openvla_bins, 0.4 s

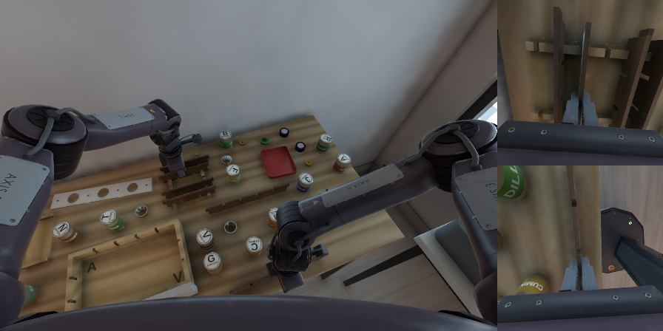R 89 301 659, 0 57 82, 34 77 -53, 5. L -243 25 846, -1 57 82, 34 77 -54, 5. Base. Head 0 55. Camera 744, 0 -57 -82

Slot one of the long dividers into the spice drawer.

128 123 120 128 128 128 0 128 124 122 128 128 128 0 128 128 128 128 128
